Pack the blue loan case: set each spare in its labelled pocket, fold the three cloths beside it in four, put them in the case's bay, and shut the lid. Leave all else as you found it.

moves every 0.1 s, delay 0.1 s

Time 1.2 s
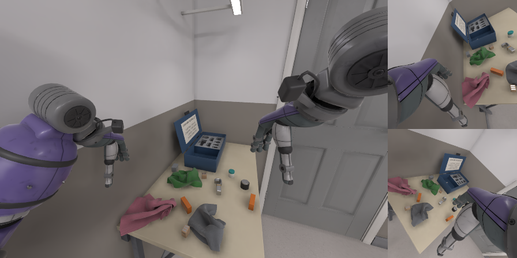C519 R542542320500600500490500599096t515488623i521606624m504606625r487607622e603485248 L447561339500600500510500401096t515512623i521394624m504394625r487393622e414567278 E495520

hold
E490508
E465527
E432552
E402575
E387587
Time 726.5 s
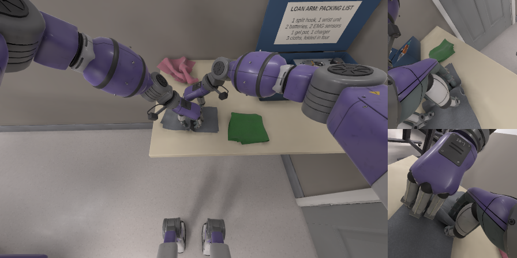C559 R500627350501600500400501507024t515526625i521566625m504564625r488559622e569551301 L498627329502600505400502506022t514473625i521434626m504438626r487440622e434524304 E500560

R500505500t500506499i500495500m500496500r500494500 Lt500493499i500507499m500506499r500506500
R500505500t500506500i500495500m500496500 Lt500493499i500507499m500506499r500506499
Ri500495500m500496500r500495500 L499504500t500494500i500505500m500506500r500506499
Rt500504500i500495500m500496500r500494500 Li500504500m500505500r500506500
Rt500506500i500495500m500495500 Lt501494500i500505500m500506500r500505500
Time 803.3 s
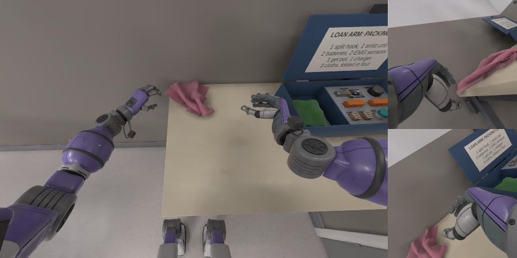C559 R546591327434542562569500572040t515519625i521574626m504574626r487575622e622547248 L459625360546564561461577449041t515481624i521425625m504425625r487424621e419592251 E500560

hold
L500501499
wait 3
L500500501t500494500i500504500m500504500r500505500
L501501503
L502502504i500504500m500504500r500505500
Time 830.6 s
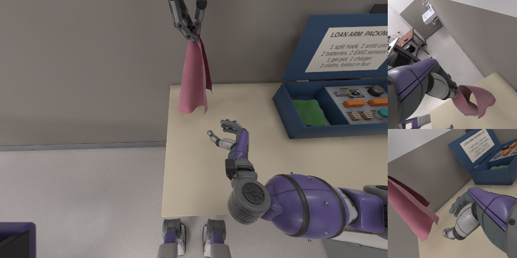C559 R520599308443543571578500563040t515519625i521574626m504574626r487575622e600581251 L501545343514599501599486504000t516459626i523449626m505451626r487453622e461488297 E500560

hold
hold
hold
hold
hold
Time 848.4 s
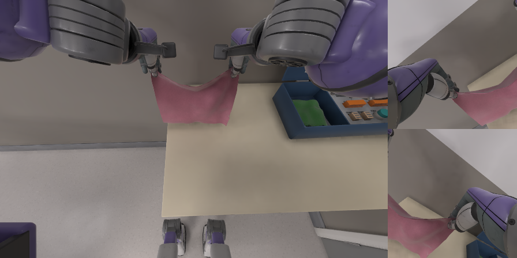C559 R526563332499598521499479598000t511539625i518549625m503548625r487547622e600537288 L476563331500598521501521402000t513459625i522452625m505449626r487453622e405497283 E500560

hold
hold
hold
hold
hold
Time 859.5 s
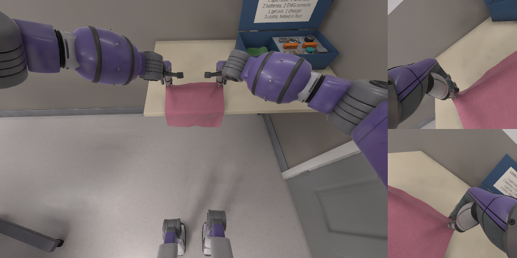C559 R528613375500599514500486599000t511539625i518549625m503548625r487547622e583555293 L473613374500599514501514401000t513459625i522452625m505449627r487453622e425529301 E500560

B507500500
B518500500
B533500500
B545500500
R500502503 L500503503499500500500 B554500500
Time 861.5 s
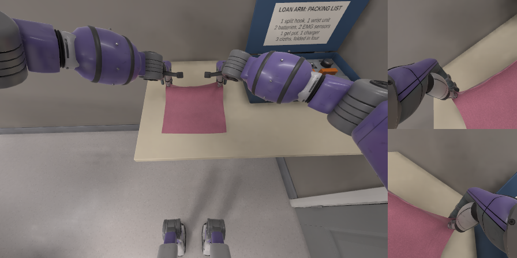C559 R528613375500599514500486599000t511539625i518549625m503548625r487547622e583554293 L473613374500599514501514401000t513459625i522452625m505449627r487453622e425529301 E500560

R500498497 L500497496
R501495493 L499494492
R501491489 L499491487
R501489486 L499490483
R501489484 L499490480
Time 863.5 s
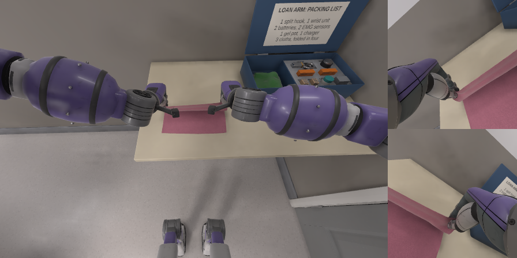C559 R529608341500597525499475597000t511539625i518549625m503548625r487547622e600558279 L472609338500597525501525403000t513459625i522452625m505449627r487453622e407532291 E500560

R501512485508500500500 L500512485508500500500
R500512486507500500500 L500512486508500500500e499523495
R500512487507500500500 L500513487507500500500e497526492
R500512488508500500500 L499512488507500500500
R500511490508500500500 L499511489507500501500
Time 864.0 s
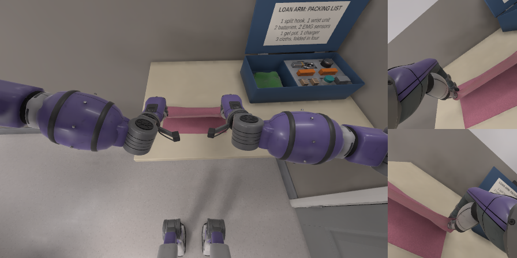C559 R529614334500592538500462592000t511538625i518549625m503548625r487547622e601564273 L473614331500593538501538407000t513459625i522452625m505449627r487453622e406544288 E500560

R501512490507500500500 L500511490507500501500
R501511491506500500500 L500511492507500500500
R500510492507500500500 L499510492507500500500e501519492
R500510493507500500500 L499510493507500500500e500520490
R500509494506500499500 L499509494507500500500e501518492
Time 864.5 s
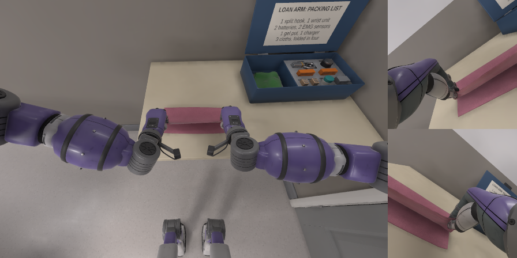C559 R529620329499587550500450587000t512538625i518549625m503548625r487547622e600570268 L472620326499587550501550413000t513459625i522452625m505449626r487453622e408554285 E500560

R500508496 L500509496e501512495
R501507498500500500500 L500508498500500500500
R501505499498500500500 L500505500498500500500
R501504499 L500504499
R500502500499499500500 L499502500499500500500
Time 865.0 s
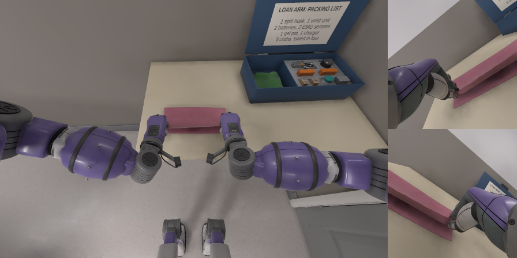C559 R529623328500585552500448585000t512538625i518549625m503548625r487547622e600572267 L473623325500585552501552415000t513459625i522452625m505449626r487453622e408558284 E500560

L499501500
hold
hold
Rt505518494i502490496m501498499r500502500 Lt504482493i498508496m500506496r500498500
Rt504505497i503501499m501507500r500510501 L500499499t503496497i499496500m499496498r499490501
Rt503491499i502515501m500514500r500515500 Lt502511499i499485501m499489500r500485501
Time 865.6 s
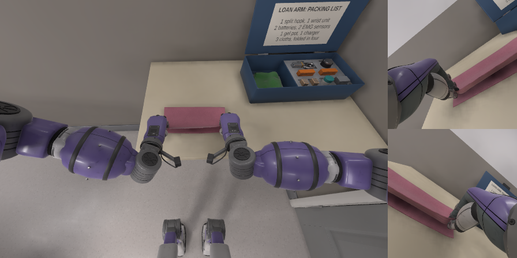C559 R529624328499586552499448586000t512537625i520548625m504549625r487550622e600571267 L473624325500586552501552414000t513459625i522450625m504448626r487450622e408557283 E500560

Rt503487500i501520502m500517501r500516500 Lt502518500i499483501m500486500r500483500
Rt502486500i500520499m500513500 Lt501519500i499483500m500487500r501489499
Rt500492501i500511499m500509501r500509500 Lt500510500i499490499m500491499r501492499
Rt500497500i500504499m500505500 Lt500503500i500496500m500495500r500495500
Lt500499500
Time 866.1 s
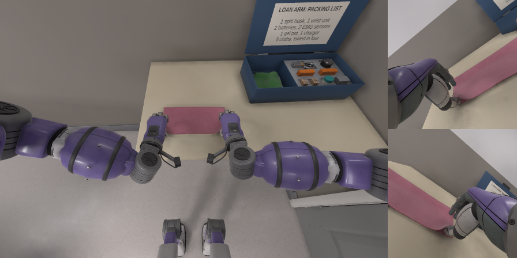C559 R529624328500586552499448586030t515524625i521570625m504568625r487569622e600571267 L472624325500585552501552415031t515477624i521430625m504431625r488432621e408557283 E500560

Lt500499500i500501500
hold
R499499499
L501499499
R499499498
R500499498 L501499499
R500498498 L501499498
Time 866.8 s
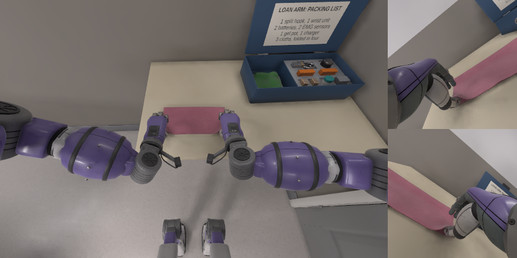C559 R529623327499586552499448586030t515524624i521570625m504569625r487570622e600571267 L473623325500585552501552415030t515476624i521431625m504431626r487431622e408557283 E500560

R500498499 L501498498
R499499499
L500499499
hold
R500499500
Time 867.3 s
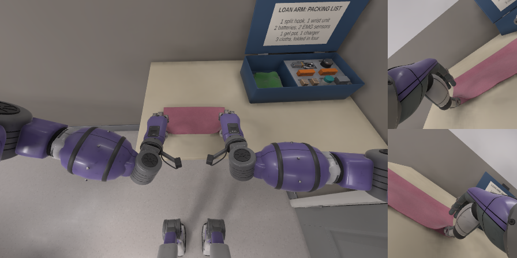C559 R528623327500586552499448586030t515524624i521570625m504569625r487570622e600572267 L473623324500585552501552415030t515476624i521431625m504431626r487431622e408558283 E500560

hold
hold
hold
R500500497 L500500497
R500500493e501499501 L500500494
R500500490 L500499491
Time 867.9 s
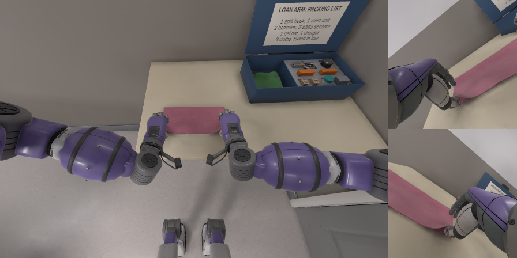C559 R528622326499586552499448586030t515524624i521570625m504569625r487570622e600571267 L473623323500586552501552414030t515476624i521431625m504431626r487431622e408558283 E500560

R500499489 L500498489
R500499488 L500498488e496506492
R500497489 L500498488e495507490
R500495490498500500500 L500496490498500500500e495503494
R500492491497500500500 L500492492497500500500
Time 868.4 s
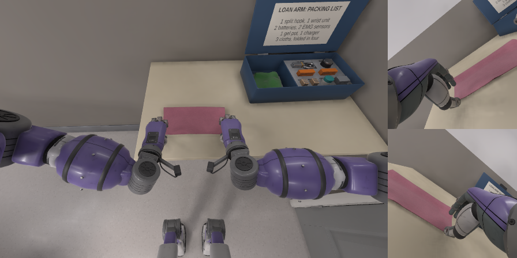C559 R529622320499586551499449586030t515524624i521570625m504569625r487570622e602572265 L473622317500586552501552414030t515476624i521431625m504431626r487431622e406560280 E500560

R500486494497500500500 L500486494497500500500
R500482495497500500500 L500482495496500500500
R500483496496500500500 L500483496
R500486498 L500486498498500500500
R500492499 L500492499
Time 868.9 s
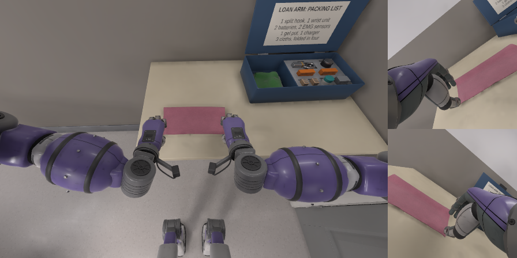C559 R528614317499589546499454589030t515524624i521570625m504569625r487570622e604569265 L473614314500588547501547412030t515476624i521431625m504431626r487431622e403557279 E500560

hold
hold
hold
R500499505499498500500t500495500i500505500m500506500r500506500 L501499501499503501500t500505500i500494500m500495500r500494500e498492503
R499498509498495499500t500492500i500508500m500509500r500509500 L502497502498506501500t500509500i500491500m500491500r500491500
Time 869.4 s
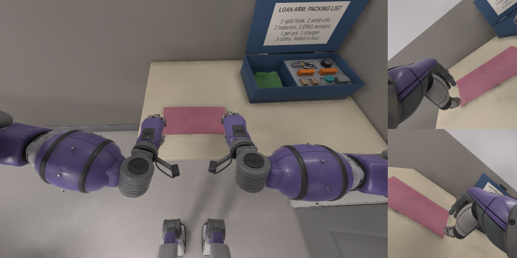C559 R528613317499589545498455589032t515523624i521571625m504570625r487571622e604568266 L473612314500589545499545411031t515476624i521430625m504430626r487429622e403555280 E500560

R499496514497491498500t500492500 L503496503497509501500
R498494516496488498500 L504495503496512501500
R498493518495486499500t500498500e510476508 L506494504495514502500
R497495519495485499500e509476508 L506494505495514502500
R497495519495485498500e507478507 L506495505495515502500
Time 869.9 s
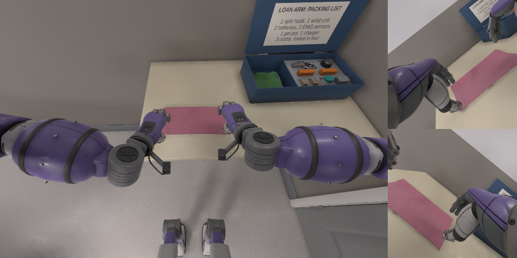C559 R527610326493592538477462589047t515515624i521578625m504578625r487579622e609558269 L476610316506592538479538410047t515484624i521422625m504422626r487422622e398546279 E500560

R495495518495485498500e504481508 L506496505495515502500
R495496517495485498500e503482509 L507497505495515502500e491488494
R495497517496485498500e501482510 L507497505495515501500
R494497516496485499500 L507497505495515501500
R493497515495485499500 L508497505495515502500
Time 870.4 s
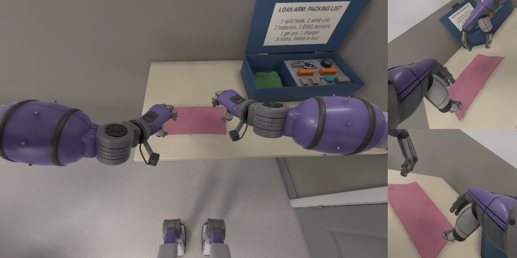C559 R524608334488595527452470582047t515515624i521578625m504578625r487579622e609548274 L480608318512596527453529417047t515485624i521422625m504422626r487422622e394538278 E500560

R493498513495485498500 L508498505495515502500
R494498512495485498500 L508498505495515502500
R493499511495485498500 L508499505496515502500
R492499510496485498500 L509500505497515502500
R490501509497485497500 L510500505497515503500
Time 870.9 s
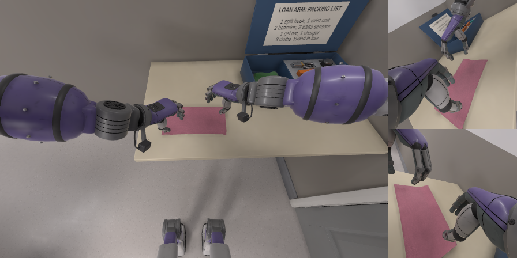C559 R520608340485598515429479568047t515515624i521578625m504578625r487579622e605536284 L484608320514598516431521431047t515485624i521422625m504422626r487422622e396529282 E500560

R489501509497484496500 L511500505498516504500
R487503507497484496500 L511502505499515504500e520479518
R487502509498486496500 L510503505500514504500e523480518
R490501510500489497500e448454526 L509503504500512503500e514488511
R493500508500492497500e465475514 L507502503499510503500e517489511
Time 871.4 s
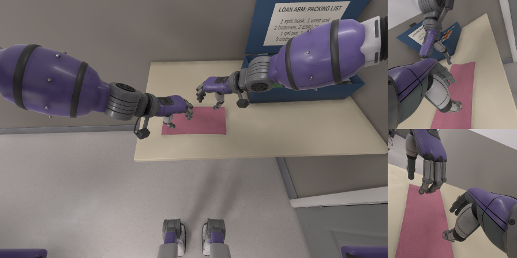C559 R514609345489599509413486547047t515515624i521578625m504578625r487579622e583513299 L490609322511599511414515452047t515485624i521422625m504422626r487422622e406520290 E500560

R493504501498492497500e481494508 L507503502499508502500e518488511
R493505502498491497500e483501507 L508503503500509503500e510493507
R489504505498488496500e479503508 L510504504500512503500e524487513
R486506505498486496500e474505510 L511506504499514503500
R486508504498485496500e473506509 L510507504499515505500
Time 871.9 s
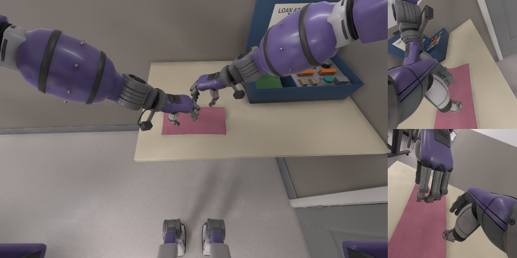C559 R509611347494600504404493529047t515515624i521578625m504578625r487579622e572512303 L494611324507599508405509470047t515485624i521422625m504422626r487422622e418513297 E500560

R487506504498485496500e475509508 L511505504500515505500
R488507503498485495500e478513507 L510506503500515504500
R489508502499487496500 L509508503499513503500
R491511500499490498500 L507512502499509502500
R493512500500494499500 L506512502500506501500
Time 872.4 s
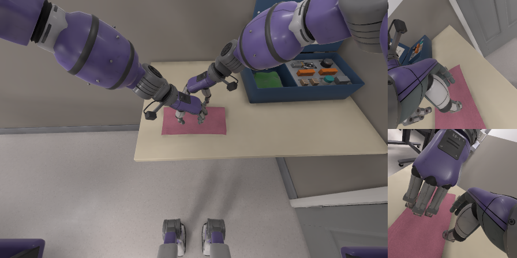C559 R503615348500600500400500504047t515515624i521578625m504578625r487579622e560518306 L499615326502600505400503494047t515485624i521422625m504422626r487422622e433511302 E500560

R494514500500496500500e497518501 L505514502500504500500e503516504
R495514499500498500500e501519501 L504514501500503500500e500517502
R497512499500499500500e501514500 L503512501
R498508499500499500500e500510500 L502508501
hold
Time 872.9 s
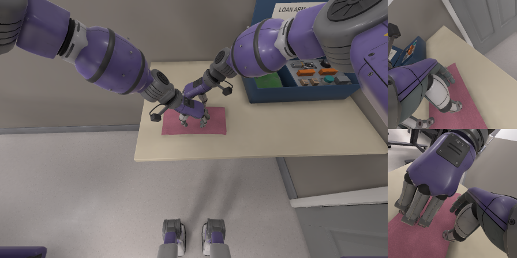C559 R501622347500600500400500500047t515515624i521578625m504578625r487579622e559526307 L501622326502600505400502499047t515485624i521422625m504422626r487422622e434518304 E500560

hold
hold
L500500500500501500500
hold
L500500500500500500500
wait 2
R500504500 L500504500
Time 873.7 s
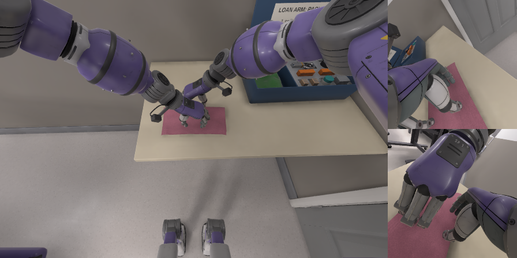C559 R501622347500600500400500500047t515515624i521578625m504578625r487579622e559527307 L501622326502600505400502499047t515485624i521422625m504422626r487422622e434518304 E500560

R500507500 L500507500
R500509500e501510500 L500508500
R500508500e503510499 L500507501
R500505500e502507499 L500505500
hold
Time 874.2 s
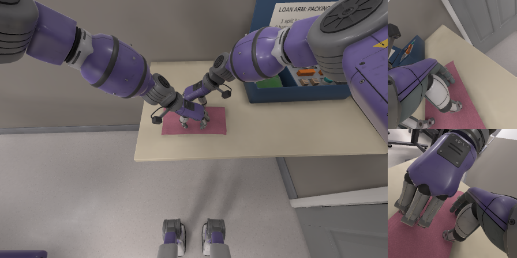C559 R501625347500600500400500500047t515515624i521578625m504578625r487579622e560530306 L501625327502600505400502499047t515485624i521422625m504422626r487422622e434521304 E500560

L500501500
hold
R500500500
R500502500 L500501500
R500503500 L500503500
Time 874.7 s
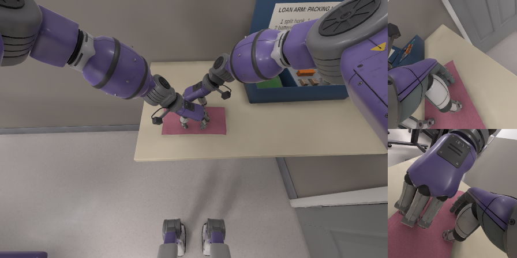C559 R501626347500600500400500500047t515515624i521578625m504578625r487579622e560531307 L501626327502600505400502499047t515485624i521422625m504422626r487422622e435521304 E500560

R500504500 L500504500
R500504500 L500503500
R500504500 L500503500
R500504500 L500503500
L500503500
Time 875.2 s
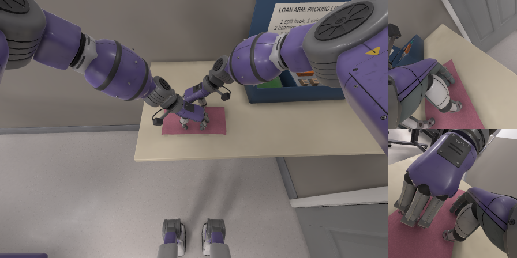C559 R501627348500600500400500500047t515515624i521577625m504578625r487579622e559533307 L501627327502600505400502499048t515485624i521422625m504422626r487422622e435523305 E500560

Ri500501500
Lt500499500
hold
Li500499500
Rt500501500 L500503500500500501500
R500504500
hold
L499504501
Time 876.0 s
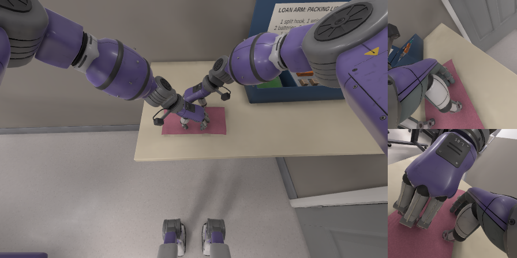C559 R501627348500600500400500500048t515515624i521578625m504578625r487579622e559533307 L501627327501600506400501499048t515485624i521423625m504422626r487422622e436522305 E500560

Rm500501501 Li501499501
Ri501501501 L499503500
Lt501498501i501498501
hold
Ri500502500
L500504500i500498500
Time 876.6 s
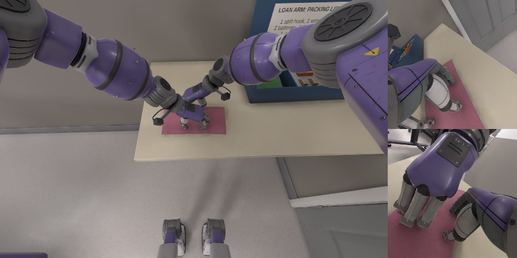C559 R500627348500600500400500500047t515515624i521577626m504578625r487579622e559533307 L501627327502600506400502499047t515484625i521422626m504422626r487422622e435522305 E500560

Rt500504500i500497500m500497500r500497500 Lt500496500i500503500m500503500r500503500
Rt500505500i500495500m500495500r500494500 Lt500494500i500506500m500506500r500505500
Ri500495500m500495500 Lr500505500
Rt500505500i500494500m500495500r500494500 L499503500t500494499i500507499m500506499r500505500
Ri500494500m500495500r500494500 Lt500493499i500507499m500506499r500506500
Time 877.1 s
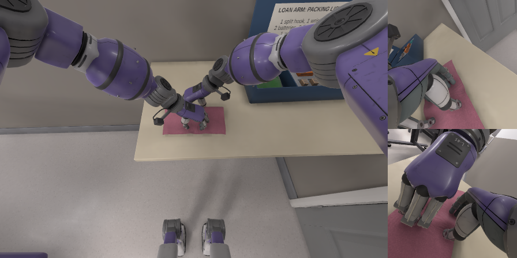C559 R500627348500600500400500500039t515518624i521573626m504573625r487573622e559533307 L501627327501600506400502499038t514480625i521427626m504428625r487427622e436522305 E500560

Rt500504500i500494500m500495500r500494500 Li500506500m500505500r500506500
Rt500505500i500494500m500495500r500494500 Lt501495500m500504500r500506500
Rt500505500i500494500m500495500r500494500 L499504500t501496500i500504500m500504500r500506500
Rt500505500i500494500m500495500r500494500 Lt500496500i500506500m500505500r500506500
Rt500506500i500494500m500495500r500494500 Lt500496500i500506500r500506500
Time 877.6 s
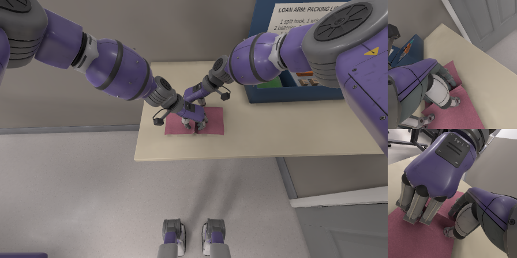C559 R500627348500600500400500500026t515523625i521564626m504565625r487563622e559533307 L501627327502600506400502499024t515473624i521433626m504435625r487437622e435522305 E500560

Rt500506500i500494500m500495500r500494500 Lt500495500i500506500m500504500r500506500
Rt500506500i500494500m500495500r500494500 Lt500495500i500506500m500505500r500506500
Rt499506500i500494500m500495500r500494499 Lt500495500i500506500m500505500r500506500
Rt499507500i500494500m500495500r500494499 Lt500495500i500506500m500505500r500506500
Rt499507500i500493500m500495500r500494500 Lt500495500i500507499m500505500r500506500
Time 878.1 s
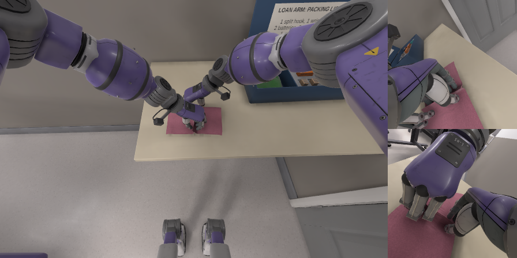C559 R500627348500600500400500500012t515530625i521556626m504557626r487554621e559532307 L501627327502600506400502499011t515467625i521440626m504442625r487446622e435522305 E500560

R501504499t500508499i500493499m500495500r500495500 L498504500t500494499i500502499m500505500r500506499
Rt500509499i500492498m500494500r500495500 Lt500493499m500505500r500506499
Rt500504499m500494500 Lt500492499m500505500
Ri499497499m500494500 Lt501497499m500506500
Rt501508498i499495498m500499499 Li500501500m500507499
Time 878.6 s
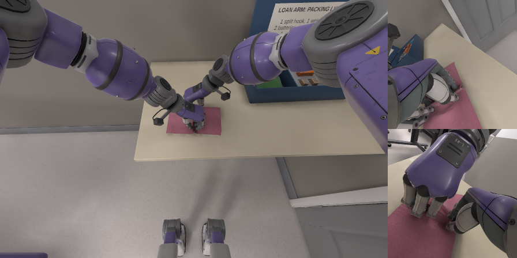C559 R501627348500600500400500500002t515533625i522551626m504550626r487547622e559532307 L501627327502600506400502499007t514466626i521441626m504447627r487452622e435522305 E500560

Rt501515496i499492497m500498498 Lt501491497i500504499m501503498r501499500
Rt502522493i499489496m500497497 Lt502483495i500507498m501504497
Rt502522492i498488495 Lt502477493i500510497m501505497
R500505500i498488495 L499504500t502477493m500506497
Rm501495497
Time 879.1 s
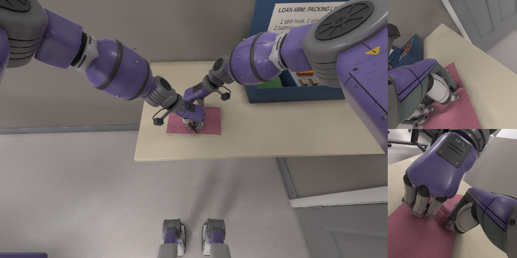C559 R501627348500600500400500500000t514535625i520550625m504551625r487547621e559532307 L501627327502600506400502499004t514464625i521443625m504447626r488451622e435522305 E500560

R500504500 Lt502478492i499509496
Lm501508496r500501500
hold
hold
Li500509497
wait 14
R500503500 L499502499
R500501500 L499500500
R500498500e503500500 L499497500499500501500
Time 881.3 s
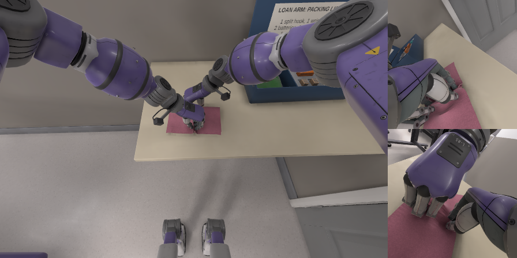C559 R500627347500600500400500500000t515535625i520550626m505551625r487547621e559532307 L501627327501600506400501499001t514462625i521444625m504448626r488451622e435522305 E500560

R501494499500499500500e506499500 L500494500
R501491499e507496499 L500491500
R500489500e505494500 L500490500
R499489500e504494500 L499489501
R500489500e504494500 L499489501499500501500
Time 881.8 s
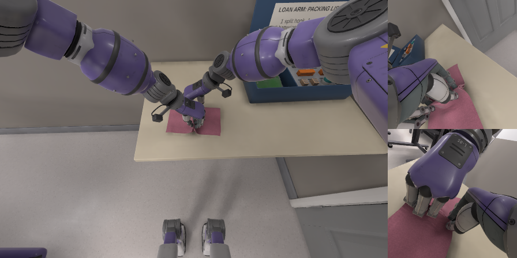C559 R501622347500600500400500499000t515535625i520550625m505551625r487547621e562529306 L501622327501600505400501499001t514462625i521444625m504448626r488451622e436517304 E500560

R500487500e505492499 L500487501
R500486500e505491499 L500487501
R499485501e505492499 L500485501
R499484501e504492500 L500484501
R499483502 L500483502
